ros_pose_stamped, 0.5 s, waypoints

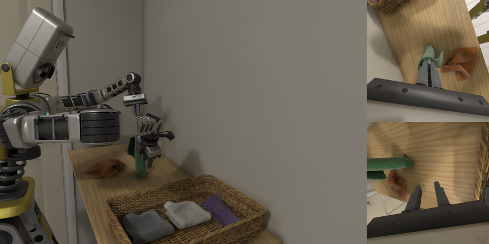R 459 -127 165, 8 49 -87, 22 -86 -47, 30. L 494 149 285, 0 -35 -94, -86 48 -18, 4. Base. Camera 181 -1028 532, 43 88 -21, 90 -43 4
right_pose: {position: {x: 0.4592, y: -0.1269, z: 0.1646}, orientation: {x: -0.961, y: -0.098, z: -0.066, w: 0.250}}
right_gripper: {position: 0.0305}
left_pose: {position: {x: 0.4936, y: 0.1494, z: 0.2847}, orientation: {x: 0.489, y: -0.854, z: 0.154, w: 0.087}}
left_gripper: {position: 0.0041}
base: {forward: 0.0000, left: 0.0000, turn_left: 0.000}

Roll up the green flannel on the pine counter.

right_pose: {position: {x: 0.4578, y: -0.1372, z: 0.1739}, orientation: {x: -0.924, y: -0.221, z: -0.105, w: 0.294}}
left_pose: {position: {x: 0.4922, y: 0.1419, z: 0.3272}, orientation: {x: 0.340, y: -0.927, z: 0.151, w: 0.039}}
left_gripper: {position: 0.0022}
